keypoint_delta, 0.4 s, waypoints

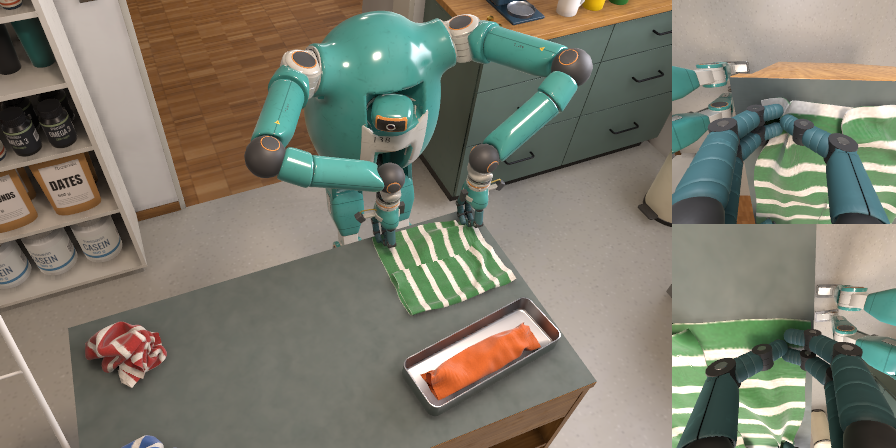R 119 1227 1005, 0 100 1, -32 -1 95, 0, tips 0 -5 138, 12 8 141, -12 4 141. L 353 1227 1070, 0 100 0, 33 0 -94, 0, tips 0 5 140, 12 -9 144, -12 -8 144. Base. Camera 2101, -1 76 66, 100 1 0

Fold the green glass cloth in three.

R500500500502500494499500504t500492508i500502505m500504506 L500500500500500500500500500t500486492i500514494m500514494 B500500500
